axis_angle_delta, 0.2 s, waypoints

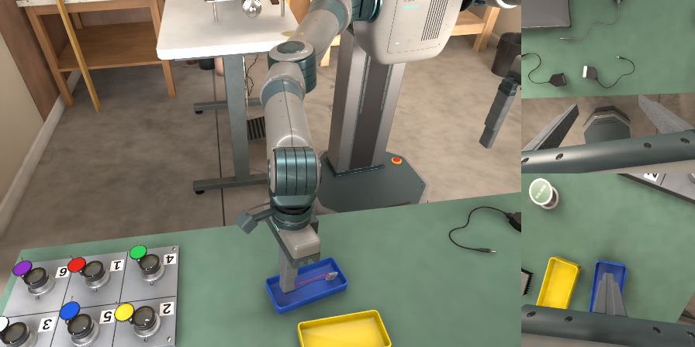R 770 -607 44, 10 -5 -99, -99 -13 -9, 0. L 669 -104 219, 0 0 -100, 0 -100 0, 128. Camera 1156 -731 681, -73 15 -66, 23 97 -3

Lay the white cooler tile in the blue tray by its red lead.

right position: -0.2 -0.3 -1.6; rotation: -0.40 -0.92 0.00 0.2; gripper: 0.0
left position: 0.0 0.0 0.0; rotation: -0.65 -0.76 0.03 0.1
